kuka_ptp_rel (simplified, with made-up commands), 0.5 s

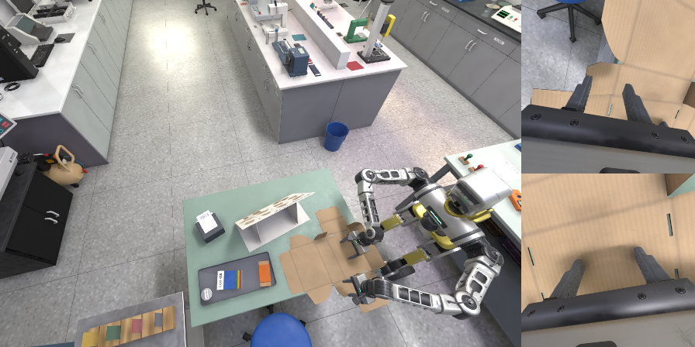R joints 98 17 -101 91 -105 76 78, 524 -28 18, 39 -1 -92, -3 -100 0, 80. L joints 100 24 -99 57 -77 72 33, 632 138 74, 26 -22 -94, -2 -98 22, 49. Torso joints 237. Base. Camera 1051 133 1241, -17 -53 -83, -95 32 -1

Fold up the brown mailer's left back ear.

R: PTP_REL {A1 0.01, A2 0.01, A3 0.00, A4 0.05, A5 -0.02, A6 0.01, A7 0.04}
R: GRIP(79.9)
L: PTP_REL {A1 -4.36, A2 2.19, A3 -0.96, A4 1.58, A5 -1.53, A6 -4.30, A7 -0.93}
